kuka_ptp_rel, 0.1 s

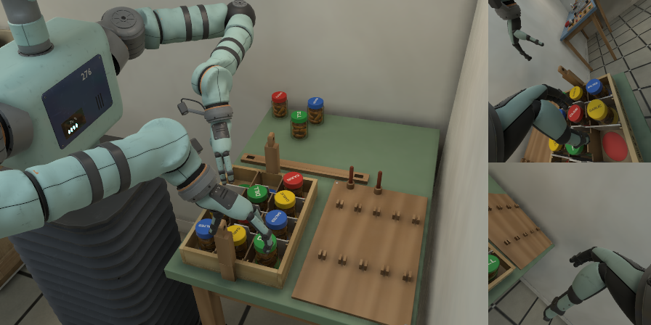R joints 95 67 -86 116 -140 79 -124, 508 -170 1069, -1 0 -100, 100 0 -1, 81, tips 13 -10 103, 18 89 104, 3 90 105. L joints 69 62 -72 134 73 -62 55, 362 74 985, 1 0 -100, -55 84 0, 58, tips 13 -4 105, 18 -75 105, 3 -75 106. Torso joints 298. Base. Camera 746 -618 1624, -34 71 -62, 93 36 -9

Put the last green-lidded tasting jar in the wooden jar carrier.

R: PTP_REL {A1 -0.03, A2 0.02, A3 0.01, A4 -0.04, A5 0.03, A6 -0.05, A7 -0.03}
L: PTP_REL {A1 -0.47, A2 4.72, A3 0.97, A4 0.62, A5 2.13, A6 2.04, A7 -2.52}
L: GRIP(61.5)
